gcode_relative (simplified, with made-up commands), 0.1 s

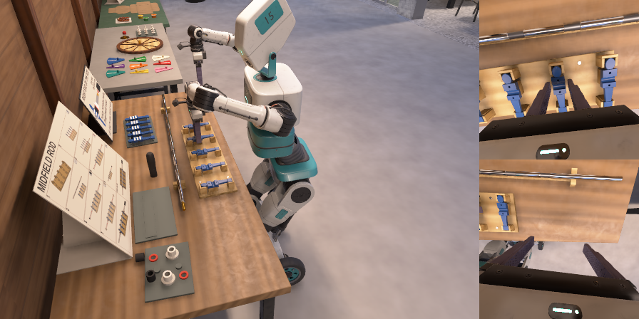R 340 -411 187, 0 0 -100, 0 -100 0, 128. L 380 -65 45, 0 0 -100, 12 -99 0, 44. Base. Camera 382 1447 994, -11 -80 -59, -99 15 -2

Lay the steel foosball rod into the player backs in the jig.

T2 G91 G1 X0.0 Y-0.1 Z15.0
